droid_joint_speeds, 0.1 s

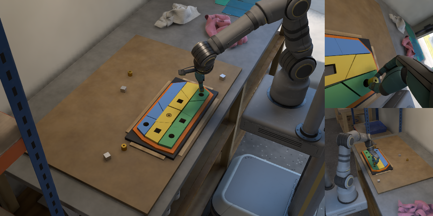R joints -42 12 7 108 -27 78 116, 338 203 923, -19 5 -98, 48 -86 -14, 7, tips 13 26 104, 13 53 105, 6 37 56. Torso joints 481. Base. Camera -33 1183 1798, 34 -64 -69, -88 -48 1

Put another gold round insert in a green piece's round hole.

[0.00, 0.05, 0.00, 0.06, -0.02, -0.09, 0.05, 1.00, 0.000, 0.000, 0.000, 0.000, 0.000, 0.000, 0.000, 0.000, 0.000, 0.000, 0.000, 0.000, 0.00]
